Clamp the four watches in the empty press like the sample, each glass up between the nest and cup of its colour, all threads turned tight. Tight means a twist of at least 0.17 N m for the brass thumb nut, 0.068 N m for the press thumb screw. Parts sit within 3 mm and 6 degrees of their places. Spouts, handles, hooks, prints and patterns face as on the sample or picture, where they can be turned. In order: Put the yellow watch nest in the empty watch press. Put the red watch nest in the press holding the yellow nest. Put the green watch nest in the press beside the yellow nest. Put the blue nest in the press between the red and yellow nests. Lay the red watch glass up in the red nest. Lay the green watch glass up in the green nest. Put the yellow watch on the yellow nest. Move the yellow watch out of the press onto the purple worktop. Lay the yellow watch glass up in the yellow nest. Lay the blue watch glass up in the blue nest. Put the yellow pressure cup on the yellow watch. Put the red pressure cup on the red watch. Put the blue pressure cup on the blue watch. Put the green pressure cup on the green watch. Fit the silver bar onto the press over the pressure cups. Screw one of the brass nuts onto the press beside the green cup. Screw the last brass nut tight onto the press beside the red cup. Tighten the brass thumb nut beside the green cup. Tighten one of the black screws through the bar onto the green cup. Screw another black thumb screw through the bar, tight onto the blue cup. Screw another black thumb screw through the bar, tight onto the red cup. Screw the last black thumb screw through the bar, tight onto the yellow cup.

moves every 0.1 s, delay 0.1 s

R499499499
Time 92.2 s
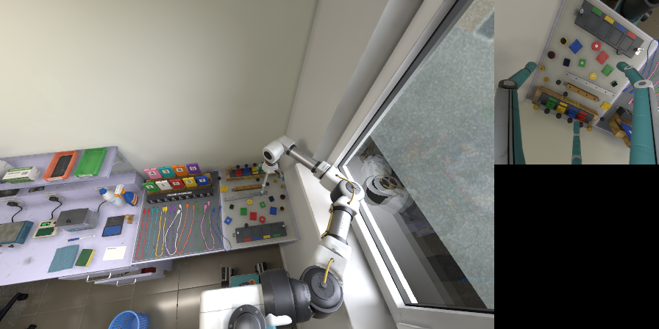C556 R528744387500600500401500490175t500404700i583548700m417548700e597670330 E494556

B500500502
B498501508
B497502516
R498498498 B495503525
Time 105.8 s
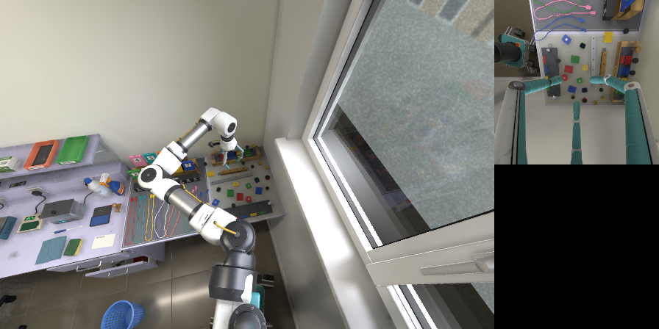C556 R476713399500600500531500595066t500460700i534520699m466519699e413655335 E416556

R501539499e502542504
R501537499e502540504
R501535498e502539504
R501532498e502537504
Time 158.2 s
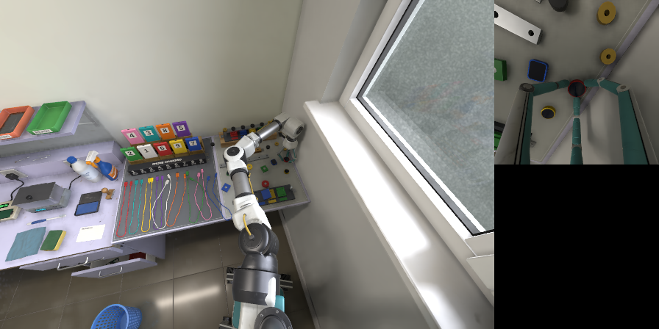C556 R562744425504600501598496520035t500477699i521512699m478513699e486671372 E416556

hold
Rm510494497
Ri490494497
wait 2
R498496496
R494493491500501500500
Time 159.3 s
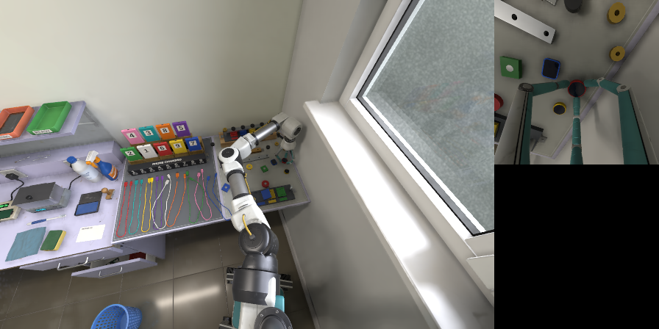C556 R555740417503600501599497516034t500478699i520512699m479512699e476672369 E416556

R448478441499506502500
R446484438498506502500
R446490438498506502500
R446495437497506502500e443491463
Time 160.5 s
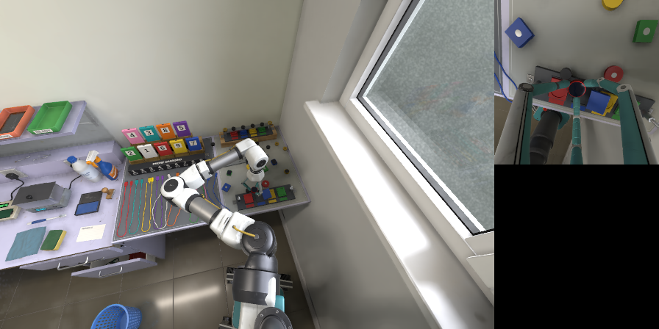C556 R506734363499600497600501496034t500478699i520512699m479512699e426670327 E416556

R483504478498503501500
R492505489
R497504496
Rt500507499i489495497
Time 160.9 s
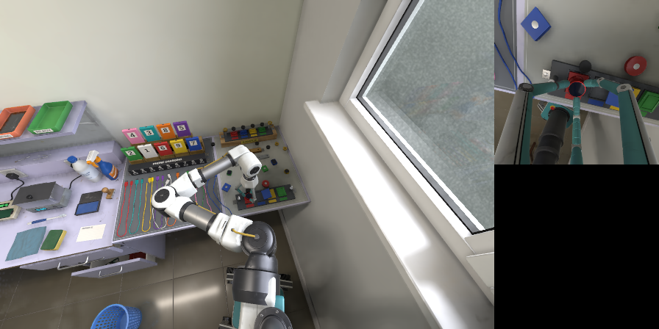C556 R501736357498600495600501494034t500478699i520512699m479512699e423670321 E416556

hold
hold
hold
R502501499
R502504499
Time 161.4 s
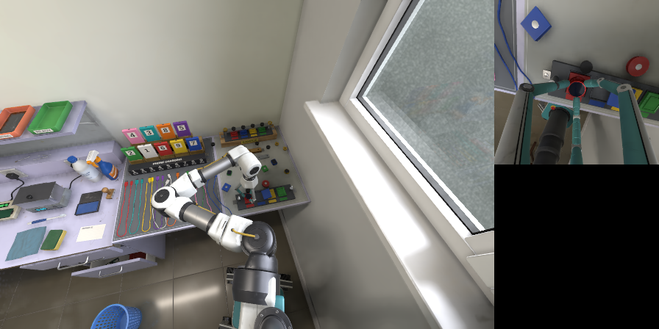C556 R501736357498600495600501494034t500478699i520512699m479512699e423670321 E416556

R502505499
R501505499
R501503499
R501502499
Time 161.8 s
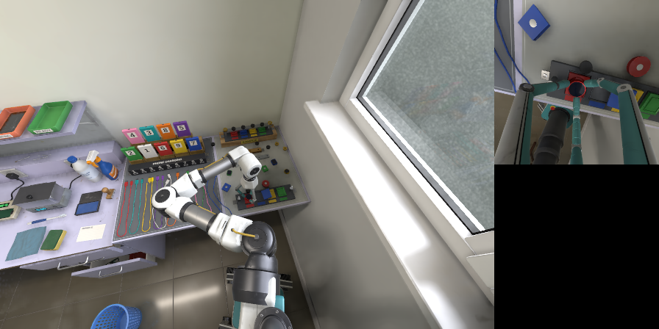C556 R501738357498600495600501494034t500478699i520512699m479512699e423671321 E416556

Rt500507498m511495497
R501500499501500500500
R501500499502500498500
R500499498503500497500
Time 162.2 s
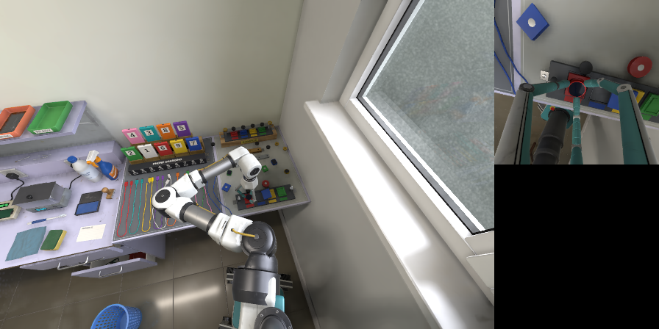C556 R502738357498600495600501494034t500478699i520512699m479512699e423671320 E416556

R500499498504500496500
R499498497504500496500t500505499i492495498m508496498
R500499498503500497500t500502499i497498499m503499499
R500499498502500498500t500499500i501500500m499500500
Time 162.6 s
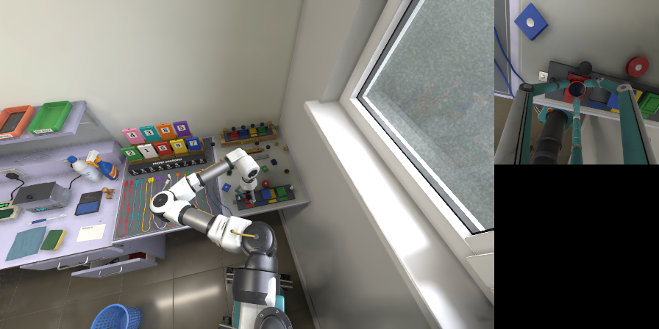C556 R502739357502600499600498494034t500478699i520512699m479513699e421673315 E416556

R500499499t500499500i501501500m499501500
Rt500498500i501501500m498501500
Rt500498500i502501500m498501500
Rt500498500
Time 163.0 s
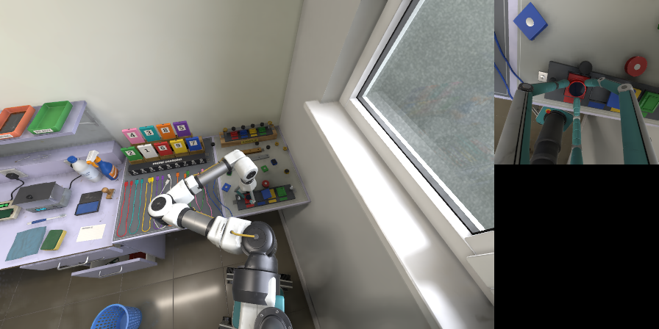C556 R501739357504600500600496494038t500476699i522513699m477514699e421673314 E416556

Rt500497500
hold
Ri501500500
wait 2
R499494502t500499500i501501500m499500500
R496489506500501500500
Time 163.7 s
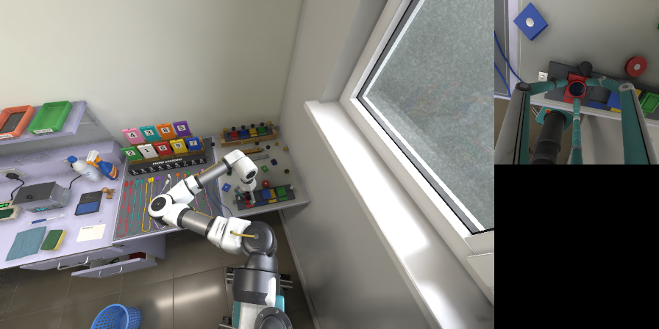C556 R501739357504600500600496494043t500472699i524514699m476514699e421673314 E416556

R488483519500503500500
R480481532500504501500
R470484547500505502500
R463490558501506502500
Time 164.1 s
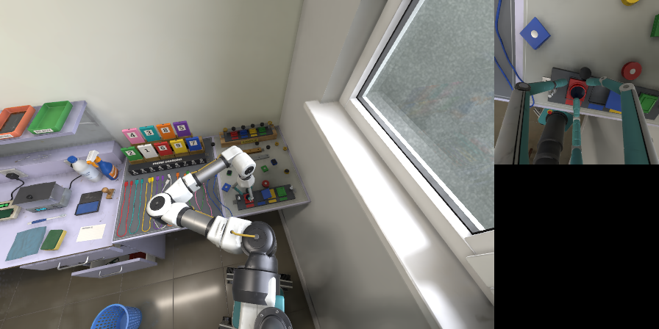C556 R497734364503600500600497491045t500471699i525515699m475514699e421669315 E416556

R458495565501506502500
R456497567501506502500
R457498565501506502500
R461499559501506502500
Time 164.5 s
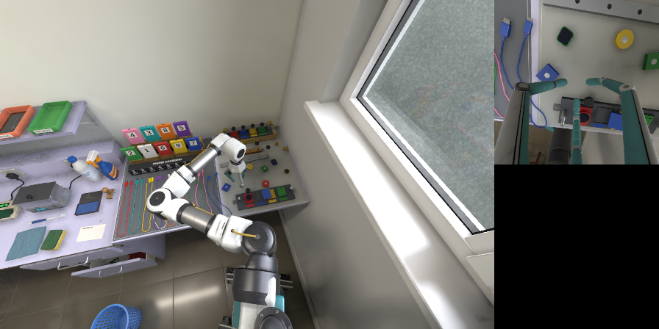C556 R484733384502600499599498485045t500471699i525515699m475514699e422666320 E416556

R469504547501505502500
R478509533
R488511518501502501500
R495510508
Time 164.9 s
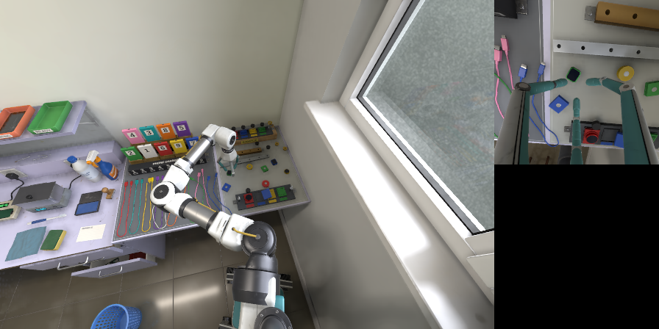C556 R474735398500600499598499480045t500471699i525515699m475514699e425665324 E416556

R498506502
hold
hold
hold
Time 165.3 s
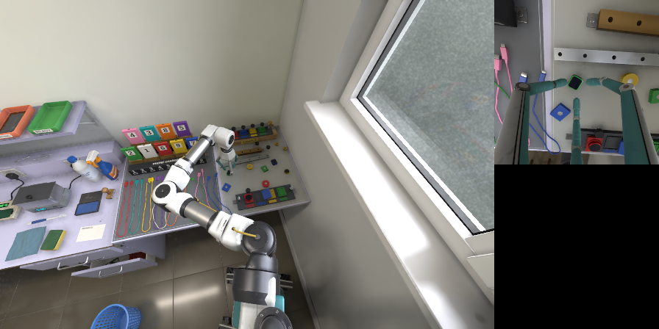C556 R473737400500600500598500479045t500471699i525515699m475514699e425666324 E416556

hold
R501504499
R501510498
R501515498
R501517499
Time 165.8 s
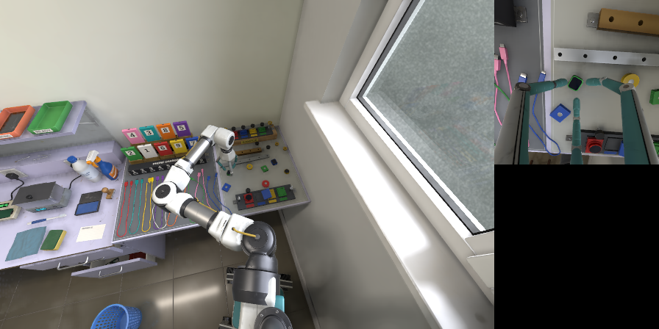C556 R473739400500600500598500479045t500471699i525515699m475514699e425668324 E416556

R501514499
R501510499
R501506499
hold
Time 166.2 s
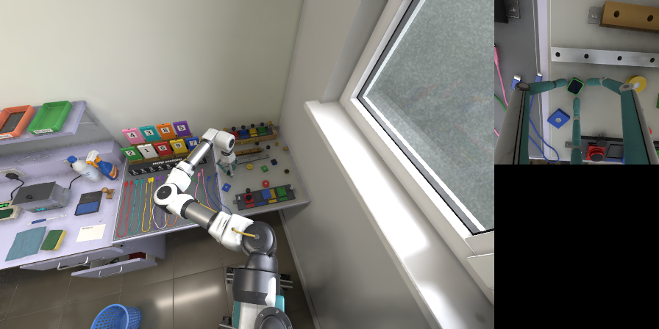C556 R473744400500600500598500479045t500471699i525515699m475514699e425670324 E416556

hold
Rt500502500i498498500m502499500
Rt500505500i496497500m504498500
hold
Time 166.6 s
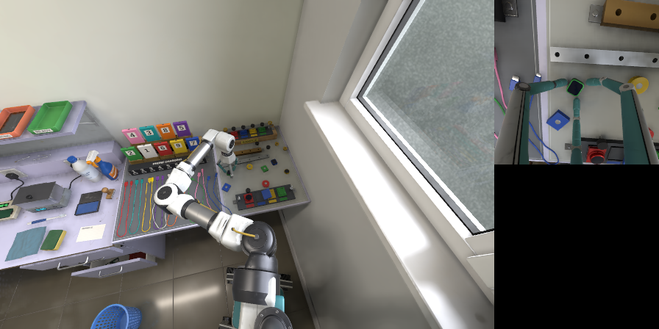C556 R473744400500600500598500479043t500472699i524514699m476514699e425670324 E416556

Rt500504500i496498500m504498500
Rt500504500i496498500m503498500
Rt500504500i496498500m503498500
Rt500501500i498499500m501499500
Rt500504498i493496497m507496498
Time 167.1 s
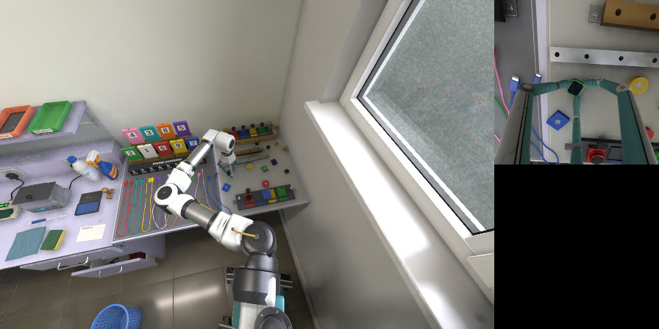C556 R473744400500600500598500479033t500478700i520512700m480512699e425670324 E416556

Rt500508497i489493496m511494496
hold
Rm510495497
Ri490494497
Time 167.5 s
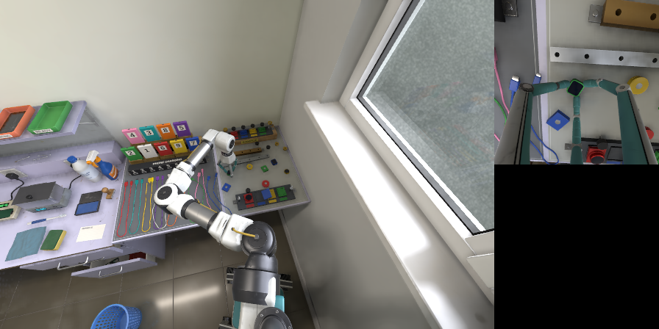C556 R473744400500600500598500479031t500478699i519511699m481511699e425670324 E416556

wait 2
R503497498
R508496496500499500500
R520494491500496501500
R533492485499493501500
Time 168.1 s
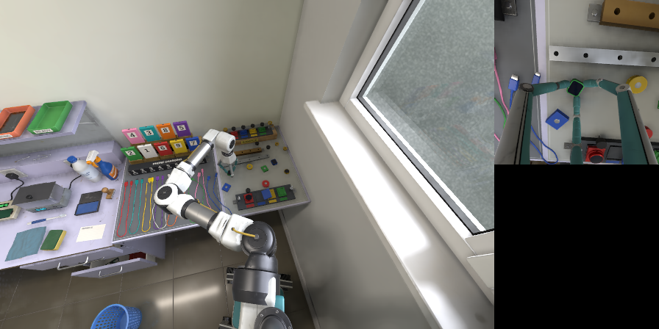C556 R475744399500600500598500480031t500478699i519511699m481511699e425670324 E416556

R548490478499491501500
R560489473499490501500
R567488471499490501500
R570488469498490501500
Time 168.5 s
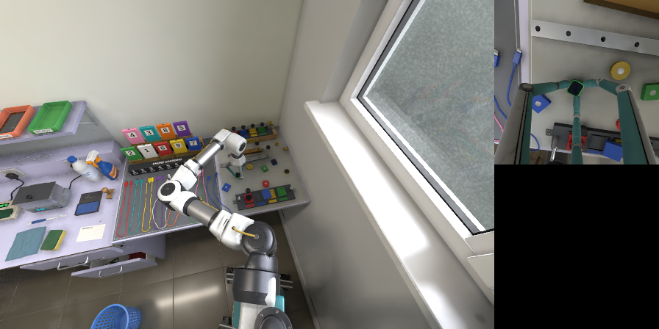C556 R491741392499600499600501490031t500478699i519511699m481511699e429671330 E416556

R571488469498490501500
R571488468498490501500
R571488469498490501500m509494497
R571488469498490501500e538494544
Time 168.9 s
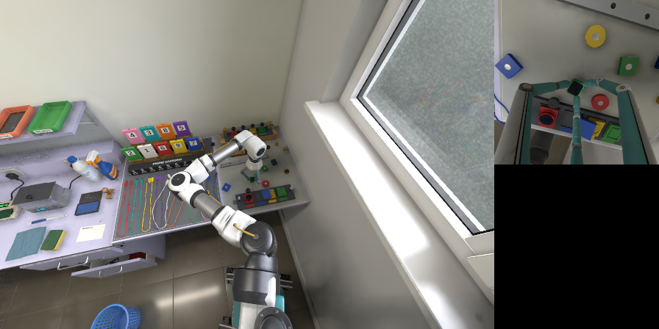C556 R513738383498600497600502501031t500478699i519511699m481511699e437672341 E416556

R571489469498489501500e543485546
R570490468498489501500e546485545
R567492469498489501500
R562495472499490501500
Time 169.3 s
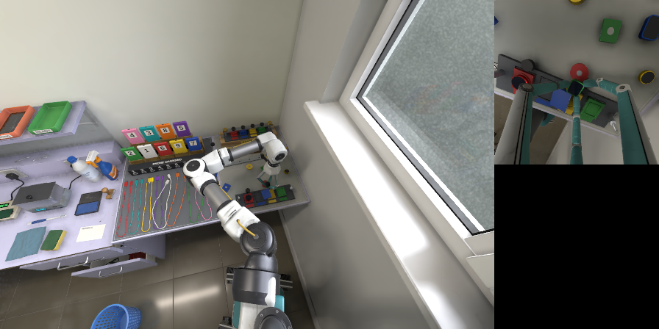C556 R535735373497600495599504512031t500478699i519511699m481511699e451668356 E416556

R549499478499491501500
R536502483499493501500
R521504489499495500500
R511504494
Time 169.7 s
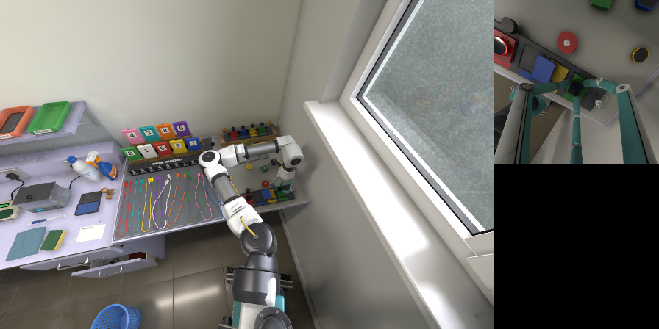C556 R547735367496600494598506521031t500478699i519511699m481511699e462667363 E416556

hold
hold
R501500499
hold
hold
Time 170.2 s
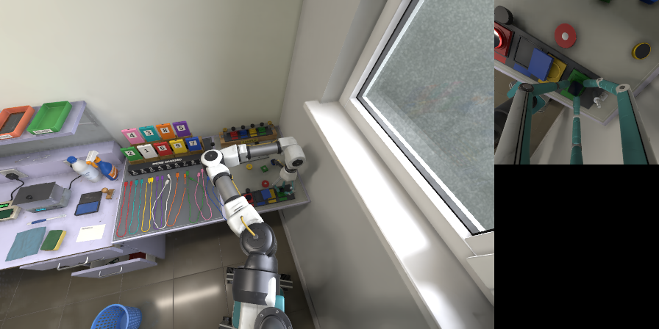C556 R548736367496600493597505522031t500478699i519511699m481511699e463667364 E416556

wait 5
R500499499
hold
hold
R501501499
R501504499
R501505499
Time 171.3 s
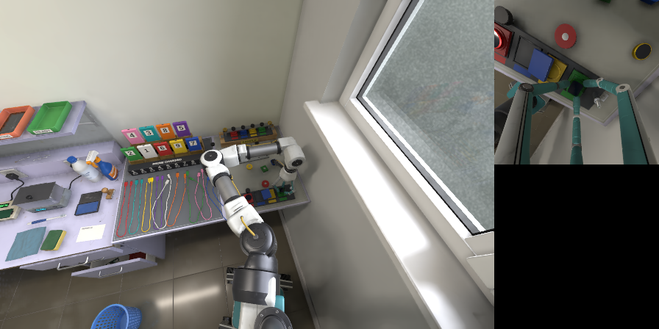C556 R548737367496600493598505522031t500478699i519511699m481511699e462667364 E416556

R501505499
hold
R501501500
hold
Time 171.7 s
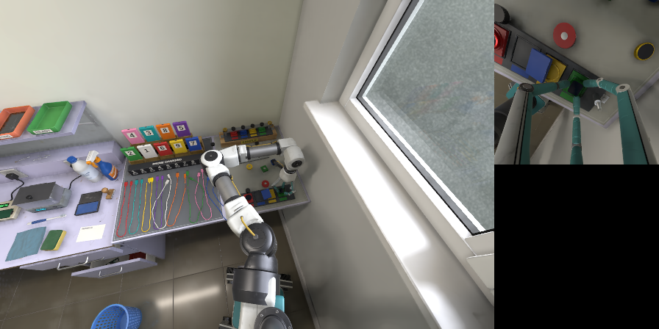C556 R548738367496600493598505522031t500478699i519511699m481511699e462668364 E416556

R502500500501500500500
R501500500502500499500
R501500499504500498500
R500500498505500497500
R500500497506500497500t500505499i493496498m507495498
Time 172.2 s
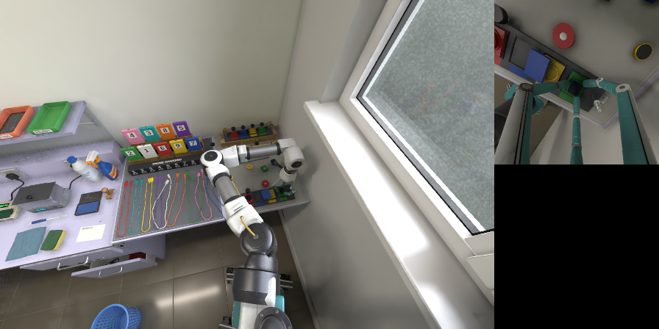C556 R549738368497600496598503522031t500478699i519511699m481511699e461668363 E416556

R500500497t500502499i498499499m502498499
Rt500499500i501500500m499500500
Rt500499500i501500500m499501500
Rt500499500i501500500
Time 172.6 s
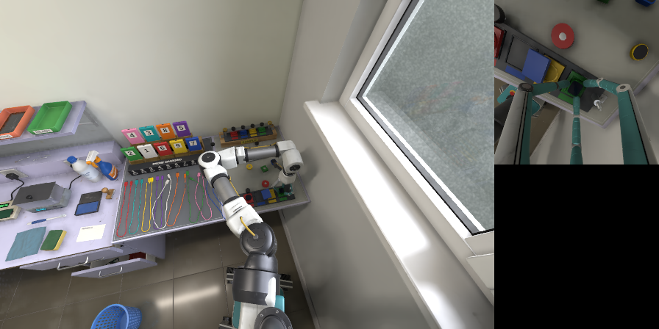C556 R549739368500600500598500522033t500477699i520511699m479511699e460668362 E416556

hold
hold
R501495499t500498500i502501500m498501500
R501489500m497502500
R502477503m498501500
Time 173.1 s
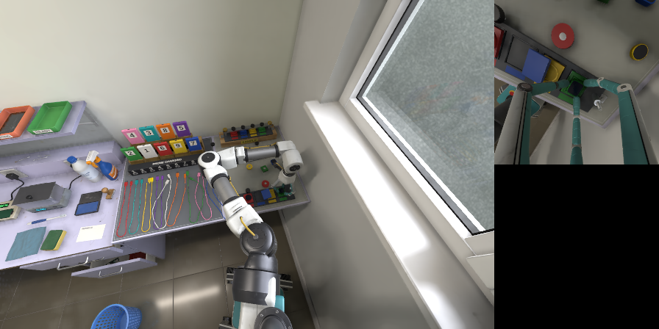C556 R548738368500600500598500522037t500475699i521512699m478512699e460668362 E416556

R504468510t500499500i502501500
R510469525
R515476541500501500500t500499500
R520486557
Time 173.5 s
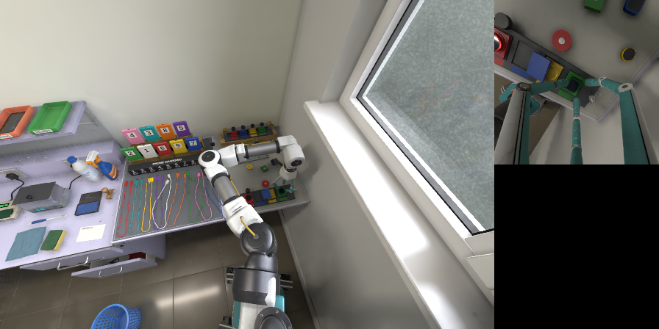C556 R550730372500600500598500522041t500474699i523513699m477513699e463666364 E416556

R523494567t500499501m499501501
R524500568501501500500
R522505563501501500500
R517515547
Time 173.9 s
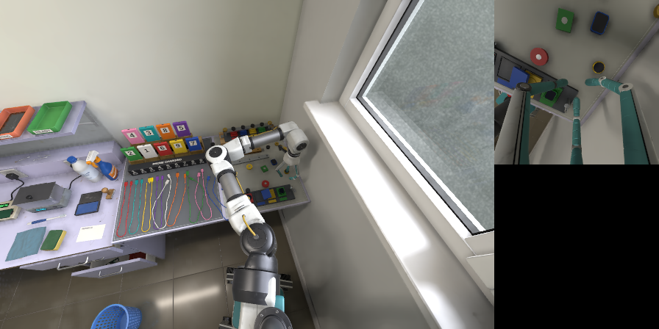C556 R557728392500600499598500521042t500473700i524513699m476514700e472663369 E416556

R511523532
R506525516
R503519507
R501511501
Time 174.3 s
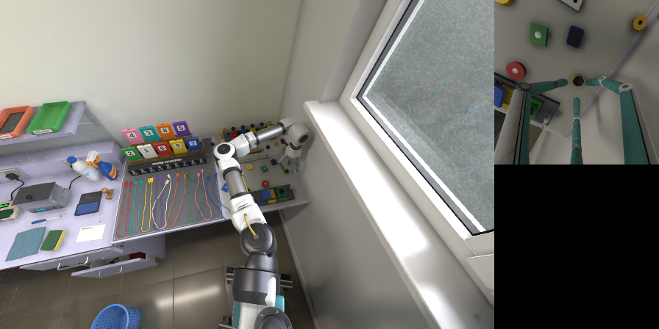C556 R560735402499600500598501520042t500473700i524513699m476514700e477664370 E416556

hold
hold
hold
hold
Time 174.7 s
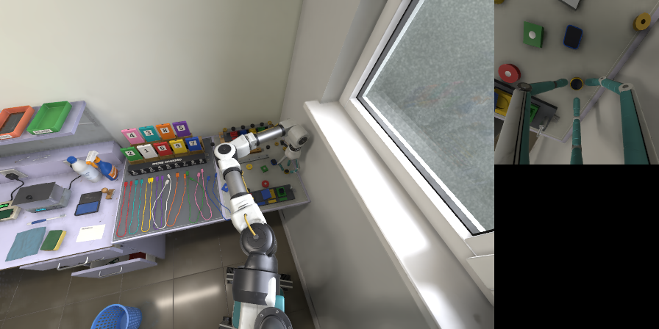C556 R560737403500600500598500520042t500473700i524513699m476514700e476664370 E416556

R501505499
R501510499
R501515499500501500500e503507500
R501516498
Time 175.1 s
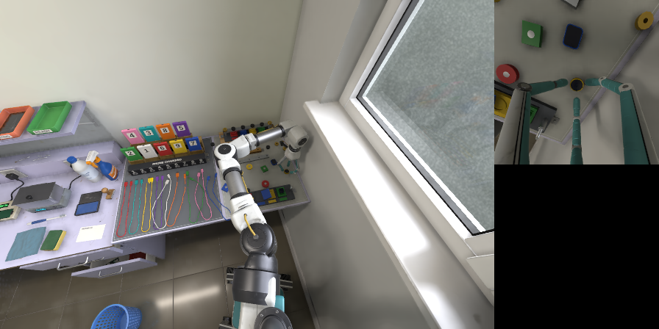C556 R560740403500600500598500520042t500473700i524513699m476514700e476665370 E416556

R501514498
R501511499
R501506499
hold
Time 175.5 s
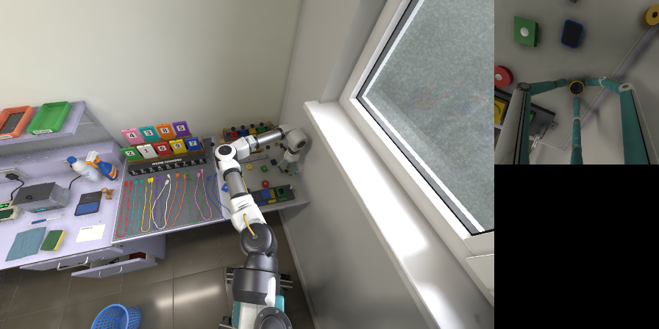C556 R560744403500600500598500519042t500473700i524513699m476514700e476666370 E416556

hold
Rt500503500i498499501m503498500
Rt500506500i496498501m505497500
Ri496498500m505497500
Rt500506500i494497500m505497500
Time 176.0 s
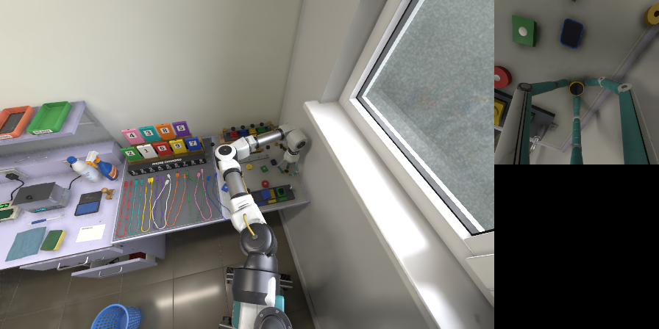C556 R560744403500600500598500519035t500477700i521512700m479512700e476666370 E416556

Rt500506500i494497500m505497500
Rt500501500i499500500m501499500
Rt500504498i494497497m506496497
Rt500508496i489493495m512493495
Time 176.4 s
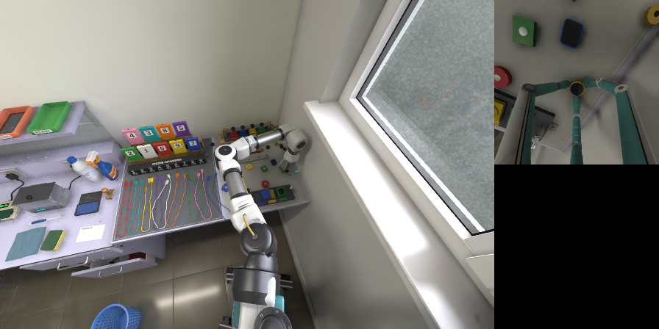C556 R560744403500600500598500519030t500479700i519511700m481511700e476666370 E416556

Rt500509497
hold
Rm511494497
hold
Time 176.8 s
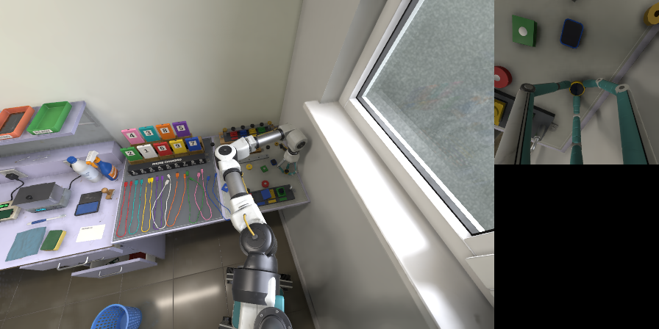C556 R560745403500600500598500519028t500481699i518510699m482510699e476666370 E416556

hold
R499494496
R496487492
R488477481499500501500
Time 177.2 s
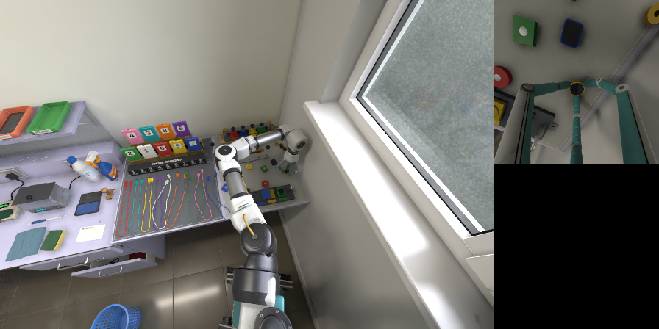C556 R559743402500600500598500519028t500481699i518510699m482510699e476666370 E416556

R479469470
R470472456498500501500
R462479446498500502500
R458489440497500502500
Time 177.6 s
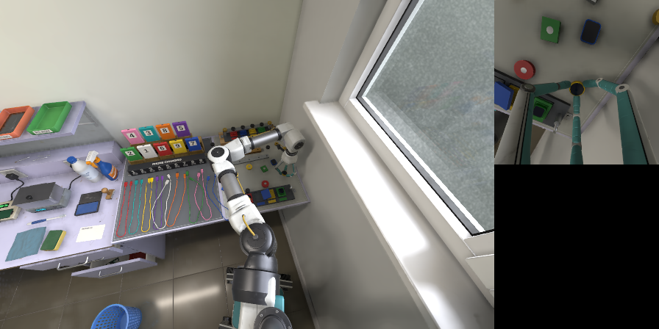C556 R551735391499600499598501519028t500481699i518510699m482510699e466666366 E416556

R457494438497500503500
R458497439496500502500
R461499443496500502500
R468501454497500502500
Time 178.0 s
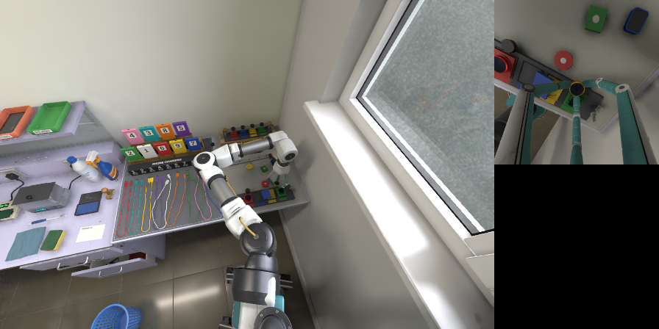C556 R538734372497600496598503519028t500481699i518510699m482510699e453666357 E416556

R477503466
R487505480
R494505489
hold
